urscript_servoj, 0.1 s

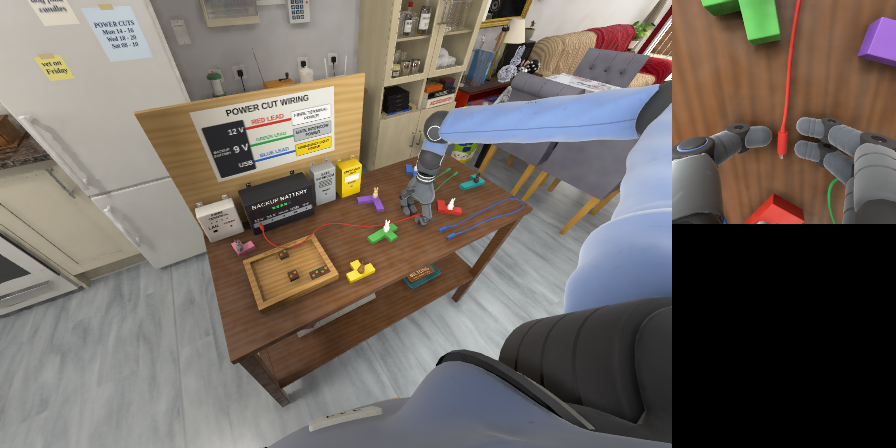R joints 106 69 -125 103 -69 1 124, 658 -576 2, 0 0 -100, 100 -2 0, 27, tips 0 -26 158, 15 24 159, -15 24 159. Torso joints 669. Base. Head -22 46. Camera 130 -39 686, 64 -26 -72, -38 -93 0
servoj([1.8463, 1.1992, -2.1833, 1.7943, -1.2100, 0.0112, 2.1573])
rq_move(210)
set_thumb([0.000, -0.026, 0.158])
set_index([0.015, 0.024, 0.159])
set_middle([-0.015, 0.024, 0.159])
set_torso([0.669])
set_base([0.000, 0.000, 0.0000])
set_head([-0.3860, 0.8023])

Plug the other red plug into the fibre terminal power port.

servoj([1.8428, 1.1988, -2.1834, 1.7926, -1.2093, 0.0129, 2.1636])
rq_move(211)
set_thumb([0.000, -0.024, 0.159])
set_index([0.015, 0.022, 0.160])
set_middle([-0.015, 0.022, 0.160])
set_base([0.000, 0.000, 0.0001])
set_head([-0.3848, 0.8021])
